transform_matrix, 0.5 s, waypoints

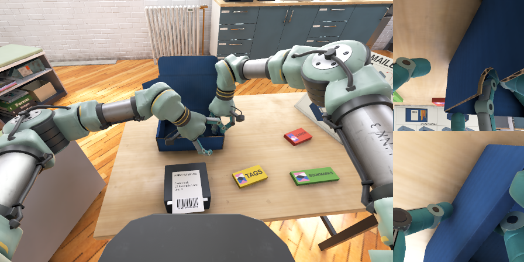R 597 -84 803, -8 7 -99, -4 100 7, 7, tips 0 -15 145, 7 7 142, -8 7 143. L 520 -46 833, 18 -56 -81, 67 67 -31, 75, tips 0 42 147, 37 -21 147, -46 -27 146. Base. Head 0 44. Camera 103 -1 1283, 72 0 -70, 0 -100 0
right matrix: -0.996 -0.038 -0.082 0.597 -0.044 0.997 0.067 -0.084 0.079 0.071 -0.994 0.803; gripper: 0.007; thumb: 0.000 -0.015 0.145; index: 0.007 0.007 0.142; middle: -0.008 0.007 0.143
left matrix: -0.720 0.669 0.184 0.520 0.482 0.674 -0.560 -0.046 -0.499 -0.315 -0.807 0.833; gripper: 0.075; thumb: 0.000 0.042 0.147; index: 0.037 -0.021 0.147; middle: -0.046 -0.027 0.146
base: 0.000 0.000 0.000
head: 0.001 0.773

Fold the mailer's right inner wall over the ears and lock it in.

right matrix: -0.995 -0.036 -0.096 0.597 -0.044 0.995 0.085 -0.084 0.093 0.088 -0.992 0.801; gripper: 0.033; thumb: 0.000 -0.027 0.147; index: 0.023 0.013 0.147; middle: -0.022 0.013 0.147
left matrix: -0.755 0.637 0.156 0.520 0.494 0.709 -0.504 -0.039 -0.432 -0.303 -0.850 0.812; gripper: 0.061; index: 0.037 -0.021 0.146; middle: -0.008 0.007 0.132
base: 0.000 0.000 0.001
head: -0.001 0.772
